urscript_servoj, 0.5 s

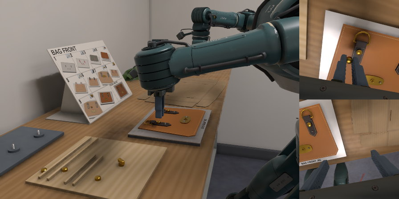R joints 92 71 -85 130 -85 95 -121, 338 -270 167, 0 0 -100, 0 -100 0, 92. L joints 77 15 -86 95 77 -92 79, 423 2 67, 0 1 -100, 0 -100 -1, 13. Torso joints 366. Base. Camera 188 841 371, 29 -91 -28, -95 -30 -1
servoj([1.6094, 1.2466, -1.4831, 2.2744, -1.4815, 1.6548, -2.1094]) # right
rq_move(43) # right
servoj([1.3362, 0.2627, -1.4999, 1.6509, 1.3462, -1.6102, 1.3750]) # left
rq_move(225) # left
set_torso([0.366])
set_base([0.000, 0.000, 0.0000])

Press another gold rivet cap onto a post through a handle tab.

servoj([1.6091, 1.2469, -1.4832, 2.2743, -1.4815, 1.6539, -2.1098]) # right
servoj([1.3413, -0.0936, -1.5134, 1.3434, 1.3292, -1.6026, 1.4250]) # left
rq_move(255) # left
